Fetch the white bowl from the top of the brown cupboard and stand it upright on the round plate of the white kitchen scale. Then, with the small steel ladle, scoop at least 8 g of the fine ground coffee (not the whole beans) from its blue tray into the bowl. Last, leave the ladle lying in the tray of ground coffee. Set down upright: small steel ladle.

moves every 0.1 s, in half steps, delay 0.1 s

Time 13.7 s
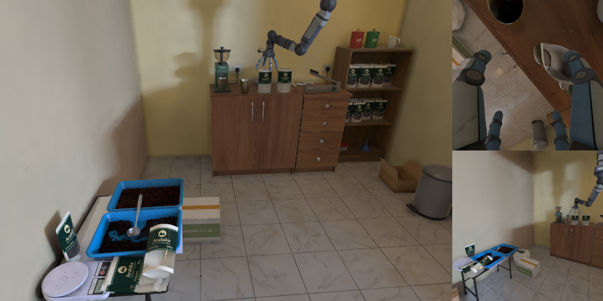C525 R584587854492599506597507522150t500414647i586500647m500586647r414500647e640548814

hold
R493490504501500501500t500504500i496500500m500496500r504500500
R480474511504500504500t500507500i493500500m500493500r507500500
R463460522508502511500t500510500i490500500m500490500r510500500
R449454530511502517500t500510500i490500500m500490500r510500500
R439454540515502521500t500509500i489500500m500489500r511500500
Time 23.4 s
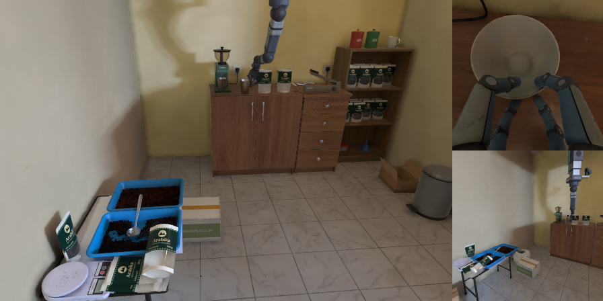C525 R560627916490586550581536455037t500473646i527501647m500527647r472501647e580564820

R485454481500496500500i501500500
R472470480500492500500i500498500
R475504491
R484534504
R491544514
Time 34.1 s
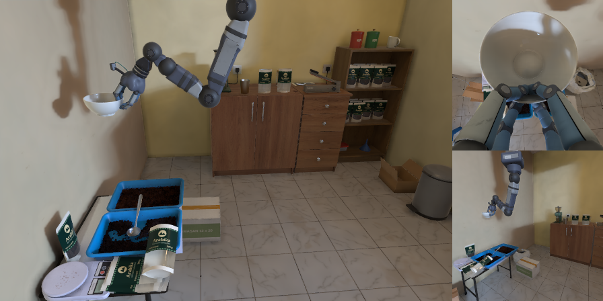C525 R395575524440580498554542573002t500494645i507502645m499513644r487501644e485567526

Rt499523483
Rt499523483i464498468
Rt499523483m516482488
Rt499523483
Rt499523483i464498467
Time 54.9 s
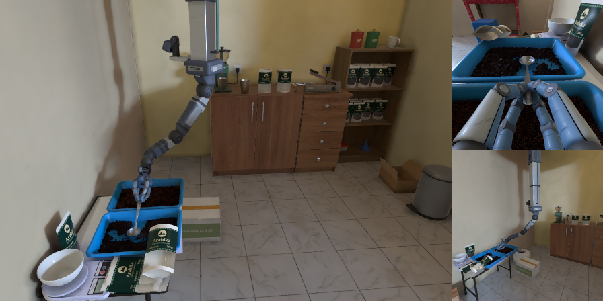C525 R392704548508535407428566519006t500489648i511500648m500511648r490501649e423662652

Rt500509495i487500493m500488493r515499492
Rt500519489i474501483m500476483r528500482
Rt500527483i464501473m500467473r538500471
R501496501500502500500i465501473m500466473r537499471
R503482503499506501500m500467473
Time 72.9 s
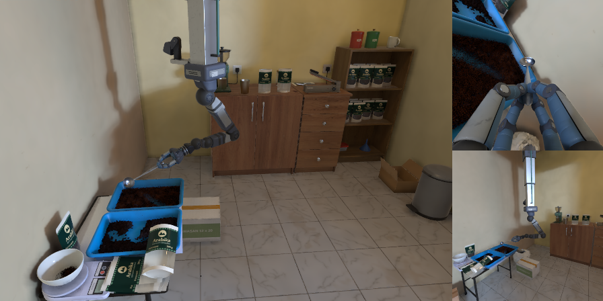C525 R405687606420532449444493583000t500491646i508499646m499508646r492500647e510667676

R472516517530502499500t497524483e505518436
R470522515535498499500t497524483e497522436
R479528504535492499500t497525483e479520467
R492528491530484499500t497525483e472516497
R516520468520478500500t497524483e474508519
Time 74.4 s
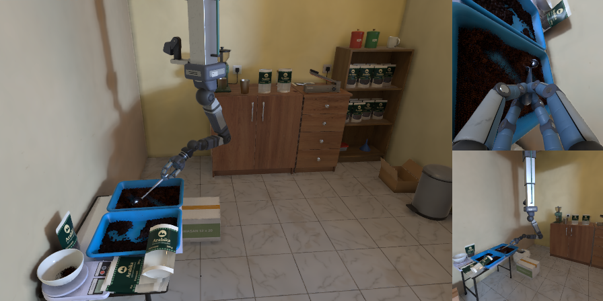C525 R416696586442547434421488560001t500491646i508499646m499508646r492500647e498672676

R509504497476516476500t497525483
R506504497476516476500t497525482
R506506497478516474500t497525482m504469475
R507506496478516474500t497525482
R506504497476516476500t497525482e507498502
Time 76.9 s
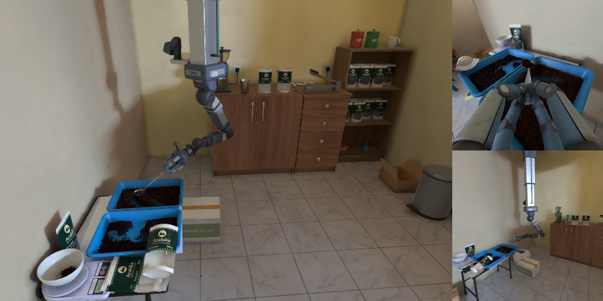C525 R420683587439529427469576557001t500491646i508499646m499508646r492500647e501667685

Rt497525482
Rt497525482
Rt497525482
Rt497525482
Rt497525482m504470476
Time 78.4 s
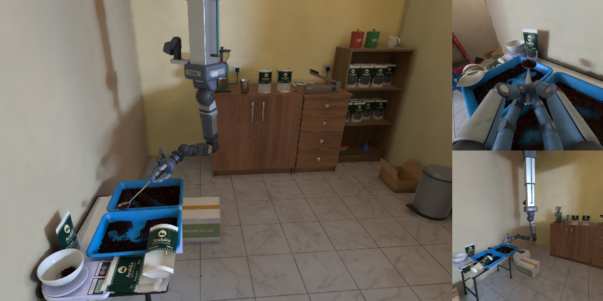C525 R407679549448527419461577551001t500491646i508499646m499508646r492500647e474682654

R473488401500492500500t497525482i469504477
R472488402500494500500t497525482
R472488399499494501500t497525482
R473488398499494501500t497525482
R473488401499494501500t497525482
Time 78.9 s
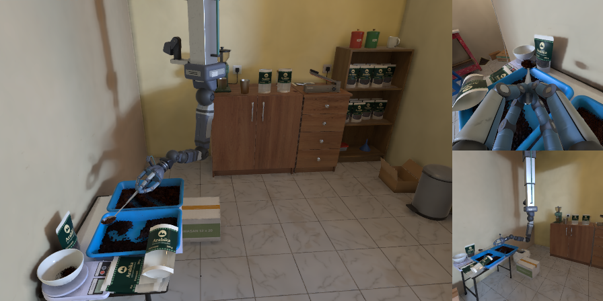C525 R400676521453527416458577548001t500491646i508499646m499508646r492500647e460679630

R473488401499494501500t497525482
R470490401500496503500t497525482
R463492405501496504500t497526482
R456494409506496509500t496526482
R449498413508496511500t496526482m504470477
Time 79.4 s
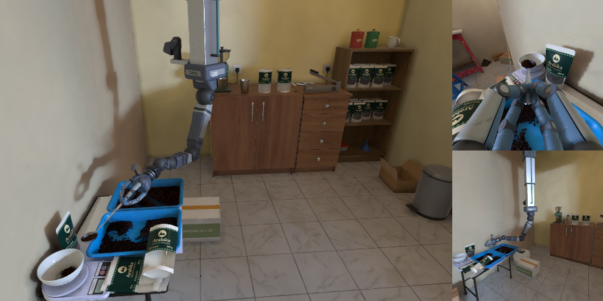C525 R390673494455527414453574548001t500491646i508499646m499508646r492500647e449668606

R444504417513496516500t496526482
R443510430515496521500t496526482r537490470
R448516444517496523500t496526482
R458518460515496519500t496526482
R471514476515494521500t496526482
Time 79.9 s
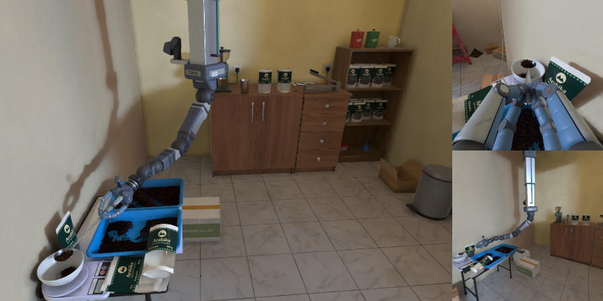C525 R377676476454530416439558554001t500491646i508499646m499508646r492500647e437647587

R485508490522488534500t496526482
R497504500529482550500t496526482
R501502501536476563500t496526482m505470477
R501502501541472574500t496526482
R497498500544470580500t496526482
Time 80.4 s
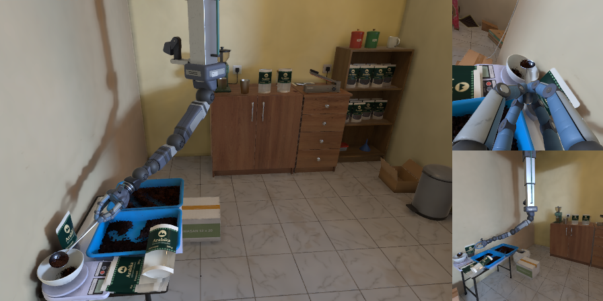C525 R375677475454531417413504549001t500491646i508499647m500508646r492500647e435642584

R499500501546470584500t496526482
R500500500546468584500t496526482
R501500499547468583500t496526481
R500498500547470585500t496526481
R500500500546470584500t496526481
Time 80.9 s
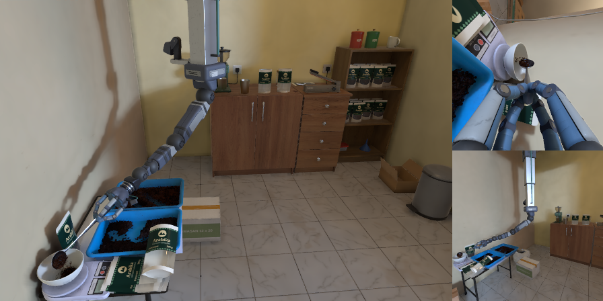C525 R375677475454531417434425508001t500491646i508499647m500508646r492500647e435642584

R501502501544470580500t496526481
R500500500541472574500t496526481
R500500500535478561500t496526482r536489470
R500498500525484546500t496526482
R500500500512490524500t496526482
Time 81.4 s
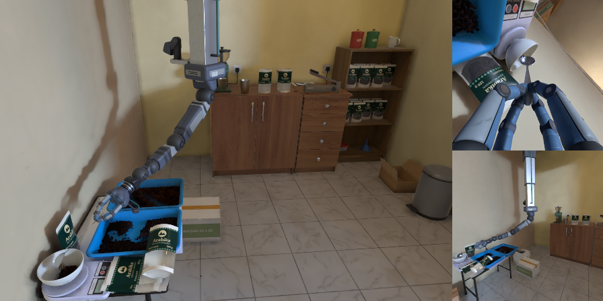C525 R375677475454531417492405469000t500491646i508499646m500508646r492500647e436642584

Rt496526481
Rt496526482
Rt496526482
Rt496526482
Rt496526482
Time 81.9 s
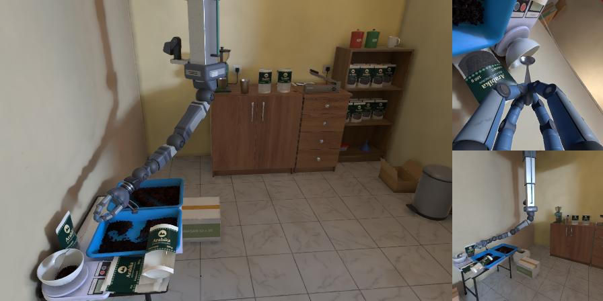C525 R375677475454531417496406467000t500491646i508499646m500508646r492500647e435642584

R500500500494504491500t496526482
R500500500483512469500t496526482
R500500500470520446500t496526482
R499498499457528427500t496526482
R500500500453532417500t496526482
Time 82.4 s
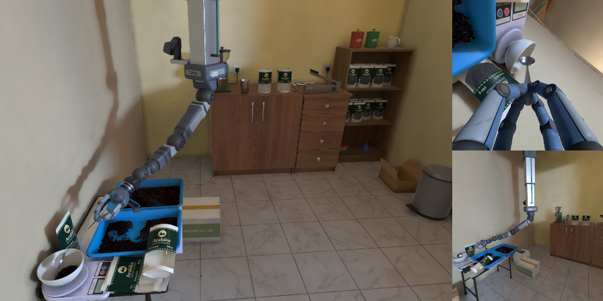C525 R375677475454531417457410490000t500491646i508499646m500508646r492500647e435642584

R501500499452532413500t496526482
R500500500450532412500t496526482m504471478
R500500500450532412500t496526482
R500500500452532413500t496526482
R500500500454530419500t496526482
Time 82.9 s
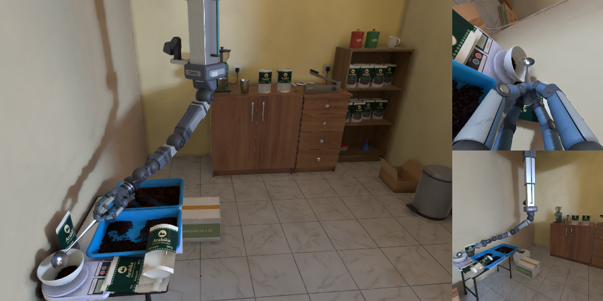C525 R375677475454531417411477540000t500491646i508499646m500508646r492500647e435642584

R508496506461524434500t496526482
R522488520474514459500t496526482
R538482533482506476500t496526482
R545482540483504483500t496526482
R550488557485506481500t496526482
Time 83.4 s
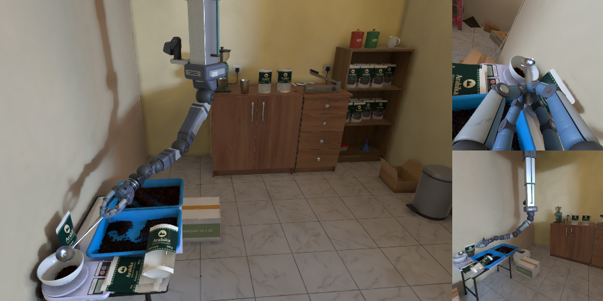C525 R382674481455529415417523551001t500491646i508499646m500508646r492500647e442656593

R554494576485506476500t496526482
R557498587483506474500t496526482
R555500588485506476500t496526482
R555500586486506474500t496526482
R555502586485506473500t496526482
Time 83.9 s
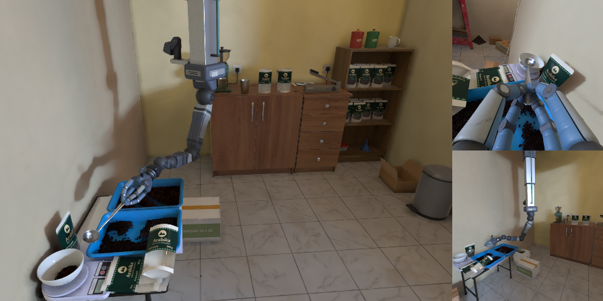C525 R398673504457528414429548551001t500491646i508499646m500508646r492500647e454674615

R555502586485508473500t496526481
R553502583486506477500t496526481
R543502567488504481500t496526481
R529500550492504486500t496526481
R514498523496502493500t496526481
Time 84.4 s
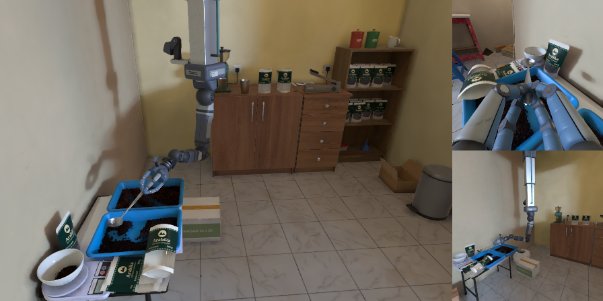C525 R410674524458528413444567549001t500491646i508499646m500508646r492500647e464681634

R504498504t496526481
Rt496526481
Rt496526481
Rt496526481m505471478 B501499500
Rt496526481 B504494500
Rt496526481 B509485500
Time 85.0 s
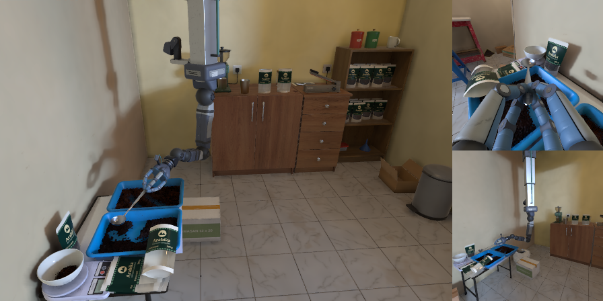C525 R411674525458528413444568548001t500491646i508499646m500508646r492500647e464681636

Rt496526481 B516474499
Rt496526481 B522465498
Rt496526481 B527458498
R500502503499500499500t496526481 B530452498
Rt496526481 B533447498
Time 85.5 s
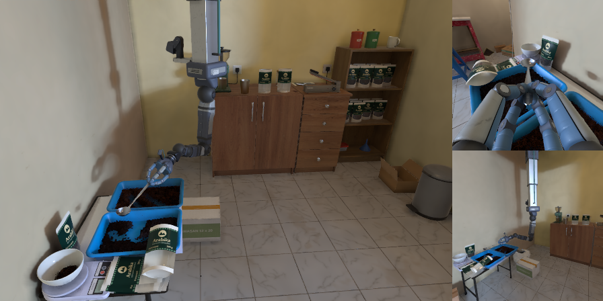C525 R411674545458528414445568549001t500491646i508499646m500508646r492500647e466681659

Rt496526481 B534445498
R500500503t496526481 B534446498
Rt496526481 B533448498
Rt496526481 B530451498
Rt496526481 B527456498
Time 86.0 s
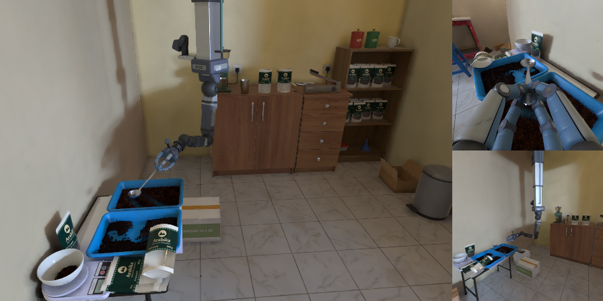C525 R413674581457528414445568549001t500491646i508499646m500508646r492500647e468681694

Rt496526481 B523464499
Rt496526481 B517473499
Rt496526481 B511482499
Rt496526481 B505492500
Rt496526481
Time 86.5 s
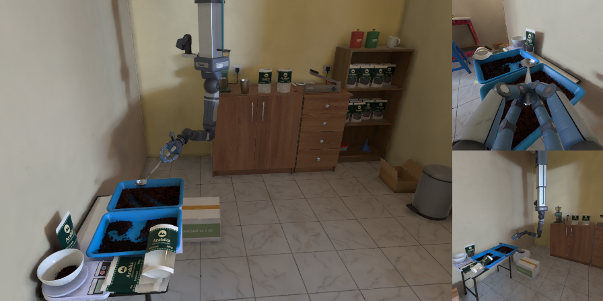C525 R414674600457528414446568549001t500491646i508499646m500508646r492500647e470681710

Rt496526481
Rt496526481
Rt496526481
Rt496526481
Rt496526481
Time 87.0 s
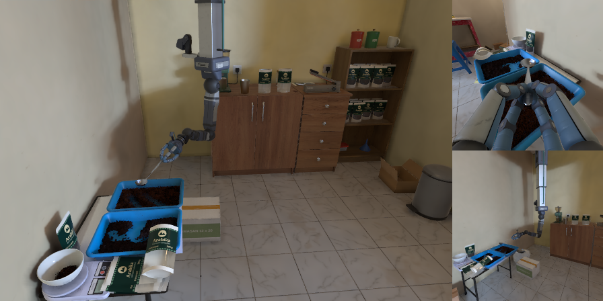C525 R414674600457528414446568549001t500491646i508499646m500508646r492500647e470681709

Rt496526481m505472479
Rt496526481
Rt496526481
Rt496526481
R496514510499494501500t496526481
R491532525497486503500t496526481
R484554544496478501500t496526481
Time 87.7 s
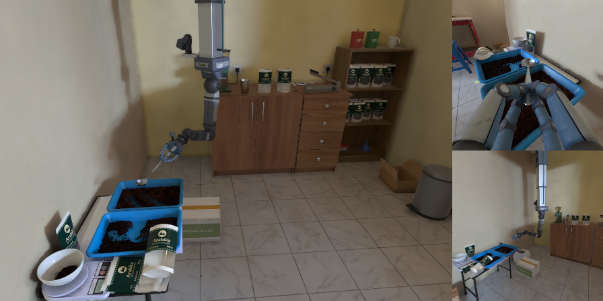C525 R414676601460527413444568547001t500491646i508499646m500508646r492500647e470681712

R481572555496472501500t496526481
R482580559496468501500t496526481
R484580558494468500500t496526481
R487568547494474500500t496526481
R490558530497482500500t496526481
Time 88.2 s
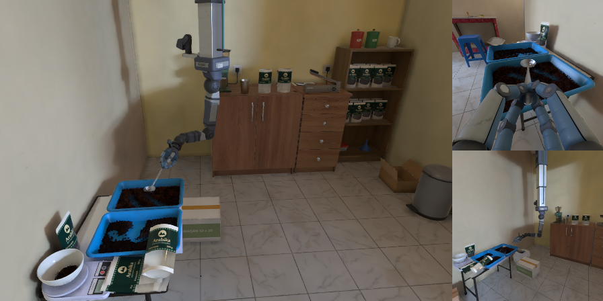C525 R410695616483522404434569528001t500491646i508499646m500508646r492500647e466681717

R494550514499490501500t496526481
R499540504t496526481
R500530500t496526481
R500522500t496526481
R500512500t496526481
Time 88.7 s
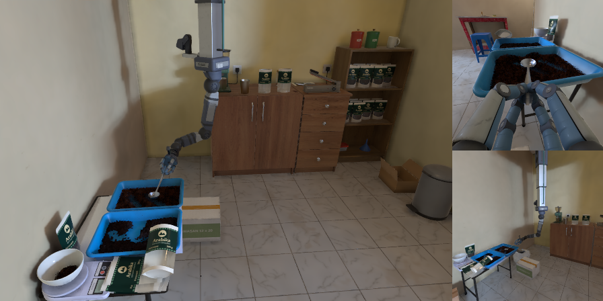C525 R409706618489521403431569522001t500491646i508499646m500508646r492500647e462681716

Rt496526481
R500500500501500499500t496526481
Rt496526481
Rt496526481
Rt496526481
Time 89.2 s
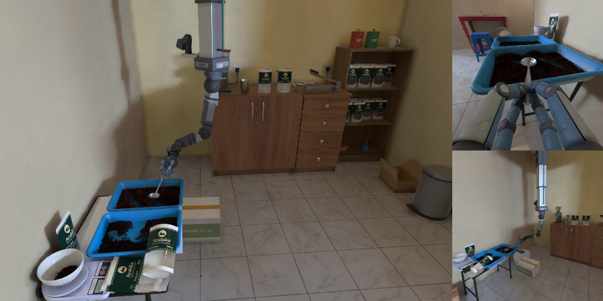C525 R409707619489521403432569523001t500491646i508499646m500508646r492500647e462681716

Rt497525482i471503478m503473480r536490470
Rt498513492i485502491m502486492r519497488
Rt500499500i499500500m500499500r501500500
R500500503i501500500m500501500r499500500
hold
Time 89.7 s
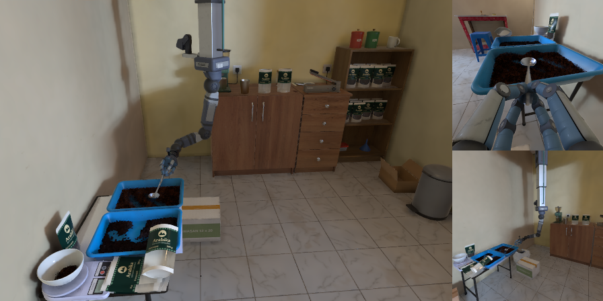C525 R409707619489521403432569523004t500490647i509499647m499509647r491501648e462681716

R501500504t500500499i500500499m500500499r500500499
Rt500499499i500500499m500500499r500500499
Rt500495499i505500499m501504499r496500499
R500502503t500492500i510501499m501509499r491500499
Rt500489500i513501499m501514499r488500499
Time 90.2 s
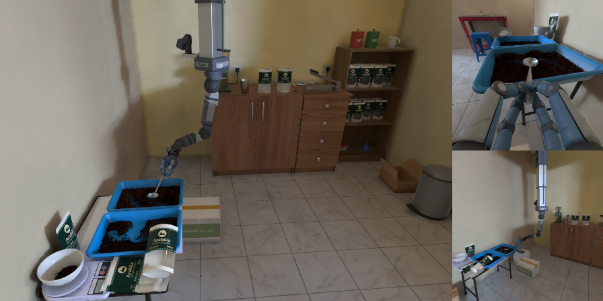C525 R409707619489521403432569523010t500486646i513499646m500512646r488500647e462681716

R501500504t500488501i513501501m500514501r487500500
R501498510t500488501i512501501m500513501r487500500
R503496523t500488500i511500501m500511501r488500500
R504492538t500489500i511500500m500511500r488500500
R505488548t500489500i512500500m500512500r488500500
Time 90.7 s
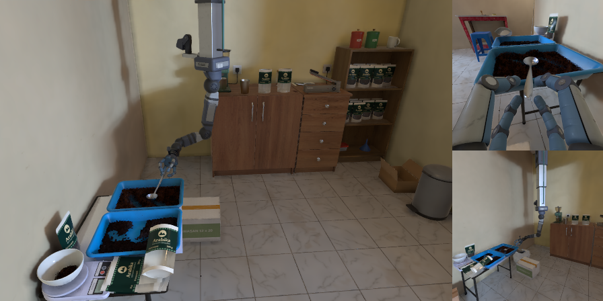C525 R410707623489522403432569523046t500469647i530500647m500530646r471500646e464681718

R508482551500502500500t500489500i512500500m500511500r488500500
R512472547503506500500t500493500
R519456529507514499500
R524440507509522497500m500502500
R524438496507524499500
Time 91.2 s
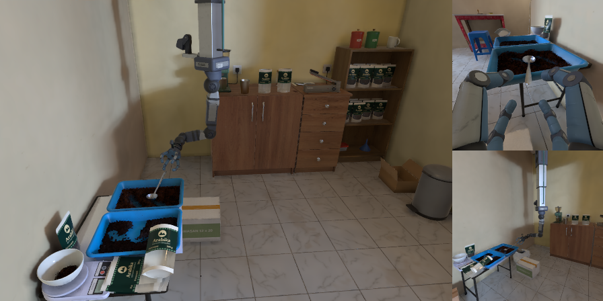C525 R413699634482526405434569531069t500457647i543500647m500542646r458500646e477682722

R517446495506520500500
R507466499503512500500
R503486500500506500500
hold
hold
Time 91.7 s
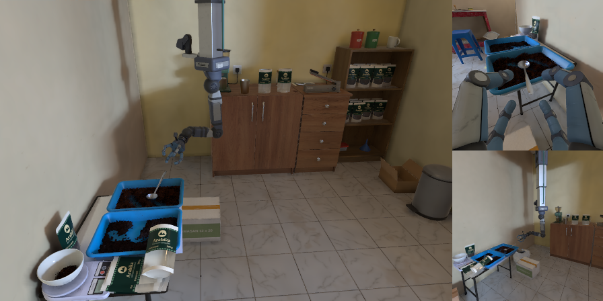C525 R416689634470529409440568542070t500457647i543500647m500543646r457500646e484681724

hold
R497500500
hold
hold
hold
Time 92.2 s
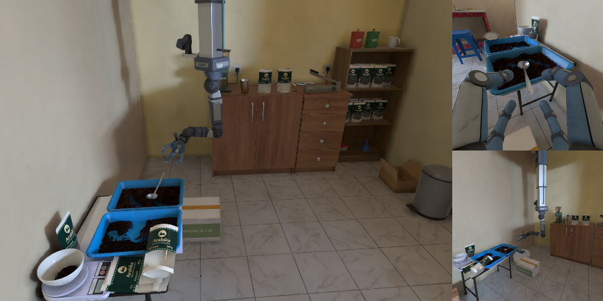C525 R416689634470529409440568542070t500457647i543500647m500543646r457500646e484682724

hold
hold
hold
hold
hold
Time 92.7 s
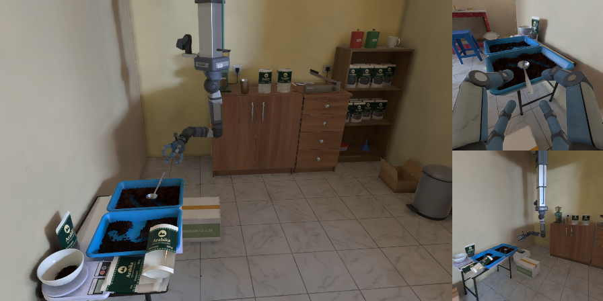C525 R416689634470529409439568542070t500457647i543500647m500543646r457500646e484682724

hold
hold
hold
hold
hold
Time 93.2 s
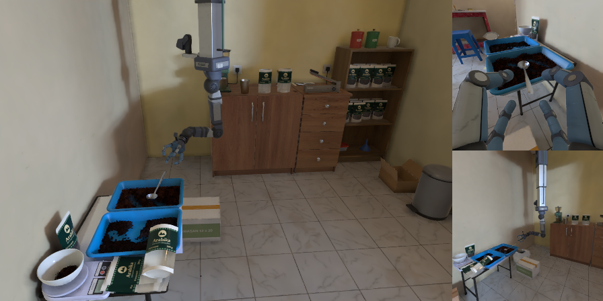C525 R416689634470529409439568542070t500457647i543500647m500543646r457500646e484682724

hold
hold
hold
hold
hold
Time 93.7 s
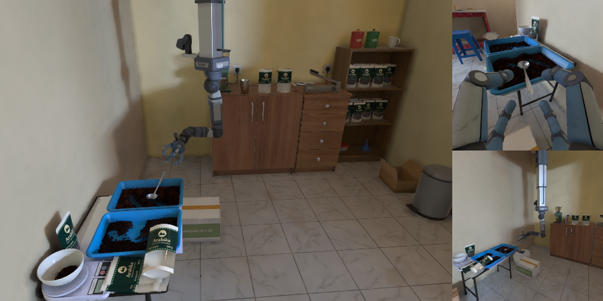C525 R416689634470529409439568542070t500457647i543500647m500543646r457500646e484682724

done
